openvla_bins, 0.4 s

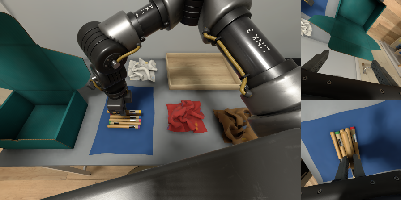R -109 43 507, 1 58 82, 2 -82 58, 14. L -380 -192 191, -22 22 95, -96 14 -26, 110. Base. Head -14 55. Camera 513, 0 -57 -82

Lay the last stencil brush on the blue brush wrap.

126 142 147 128 128 128 25 128 128 128 128 128 128 255 128 128 128 128 128
